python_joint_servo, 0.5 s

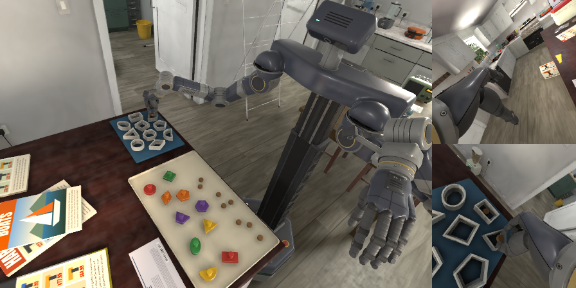R joints 79 50 -53 78 15 -89 50, 403 -621 49, -2 9 -100, 21 -97 -9, 9, tips 15 29 124, 15 62 125, 6 44 73, -10 40 65, -22 39 58. L joints 75 93 -45 109 59 -90 43, 489 380 410, 40 15 -91, -85 -31 -42, 96, tips 15 12 123, 21 -106 124, 4 -106 125, -13 -107 122, -28 -104 102. Torso joints 658. Base. Camera 880 356 821, -53 -52 -67, -77 63 12
right.servo_j([1.386, 0.874, -0.925, 1.363, 0.268, -1.545, 0.871])
right.gripper.move(0.009)
right.move_thumb(0.015, 0.029, 0.124)
right.move_index(0.015, 0.062, 0.125)
right.move_middle(0.006, 0.044, 0.073)
right.move_ring(-0.010, 0.040, 0.065)
right.move_little(-0.022, 0.039, 0.058)
left.servo_j([1.302, 1.627, -0.789, 1.897, 1.034, -1.572, 0.746])
left.gripper.move(0.096)
left.move_thumb(0.015, 0.012, 0.123)
left.move_index(0.021, -0.106, 0.124)
left.move_middle(0.004, -0.106, 0.125)
left.move_ring(-0.013, -0.107, 0.122)
left.move_little(-0.028, -0.104, 0.102)
torso.move(0.658)
base.move(0.000, 0.000, 0.000)

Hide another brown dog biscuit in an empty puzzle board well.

right.servo_j([1.391, 0.854, -0.931, 1.361, 0.256, -1.527, 0.873])
right.gripper.move(0.012)
right.move_thumb(0.015, 0.028, 0.124)
right.move_index(0.015, 0.065, 0.125)
